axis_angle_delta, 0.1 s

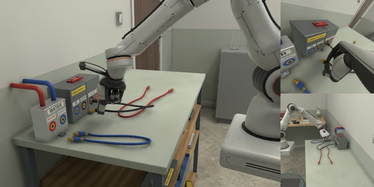R 668 148 48, 22 14 -97, 54 -84 0, 0, tips 24 52 154, 26 80 156, 9 64 89, -14 61 80, -31 59 72. Base. Camera 82 892 442, 45 -83 -32, -88 -47 -2

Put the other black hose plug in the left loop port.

position: 0.5 -1.5 -0.1; rotation: -0.05 0.05 -1.00 9.0; thumb: 0.5 2.8 -1.6; index: 0.6 -2.7 -1.8; middle: 0.0 -0.1 0.1; ring: 0.0 0.0 0.0; little: 0.1 0.0 0.0
base: 0.0 0.0 0.0
